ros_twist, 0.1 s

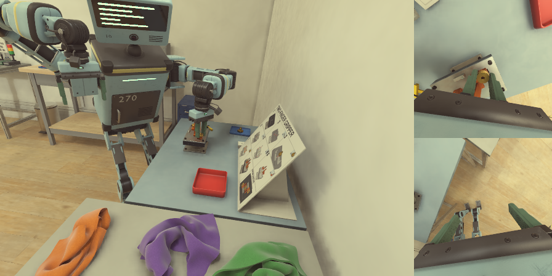R 407 -288 293, 0 0 -100, 0 -100 0, 110. L 511 142 101, 0 0 -100, 11 -99 0, 26. Base. Camera 1234 -396 531, -70 56 -45, 60 80 7

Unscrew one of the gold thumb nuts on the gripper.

right_twist: {linear: {x: 0.000, y: 0.000, z: 0.000}, angular: {x: 0.00, y: 0.00, z: 0.00}}
right_gripper: {position: 0.110}
left_twist: {linear: {x: -0.005, y: 0.001, z: 0.000}, angular: {x: -0.03, y: 0.00, z: 2.11}}
left_gripper: {position: 0.017}
cmd_vel: {linear: {x: 0.000, y: 0.000}, angular: {z: 0.00}}
